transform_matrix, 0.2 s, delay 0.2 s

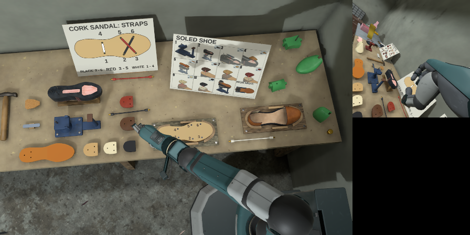R 471 -351 375, 36 -29 -88, 63 -62 47, 12, tips 17 28 106, 18 66 108, 6 44 74. Base. Camera 369 -84 1482, -2 -28 -96, -100 6 0
matrix: 0.686 0.630 0.364 0.471 0.727 -0.621 -0.294 -0.351 0.041 0.466 -0.884 0.375; gripper: 0.012; thumb: 0.017 0.028 0.106; index: 0.018 0.066 0.108; middle: 0.006 0.044 0.074
base: 0.000 0.000 0.000

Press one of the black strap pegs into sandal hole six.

matrix: 0.686 0.630 0.363 0.471 0.726 -0.621 -0.294 -0.351 0.040 0.466 -0.884 0.350; gripper: 0.013; thumb: 0.017 0.027 0.106
